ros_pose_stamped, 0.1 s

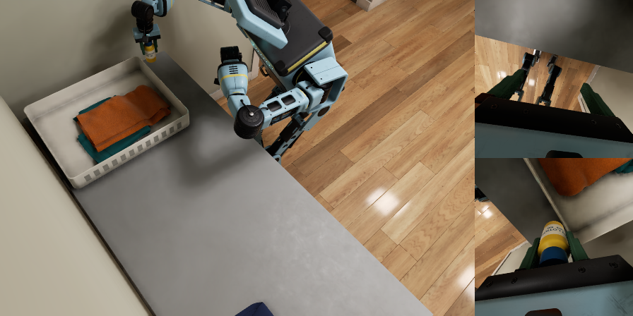R 537 -372 177, 0 0 -100, 99 -14 0, 46. L 302 -13 158, -8 -2 -100, 21 -98 0, 110. Base. Camera 874 947 1367, -30 -44 -84, -88 48 6
right_pose: {position: {x: 0.5370, y: -0.3724, z: 0.1771}, orientation: {x: 0.756, y: 0.654, z: 0.001, w: 0.000}}
right_gripper: {position: 0.0464}
left_pose: {position: {x: 0.3024, y: -0.0126, z: 0.1578}, orientation: {x: 0.994, y: 0.106, z: -0.042, w: 0.006}}
left_gripper: {position: 0.1100}
base: {forward: 0.0000, left: 0.0000, turn_left: 0.000}

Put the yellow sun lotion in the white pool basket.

right_pose: {position: {x: 0.5696, y: -0.3745, z: 0.1780}, orientation: {x: 0.756, y: 0.654, z: 0.002, w: 0.002}}
right_gripper: {position: 0.0438}
left_pose: {position: {x: 0.3024, y: -0.0125, z: 0.1578}, orientation: {x: 0.994, y: 0.106, z: -0.042, w: 0.006}}
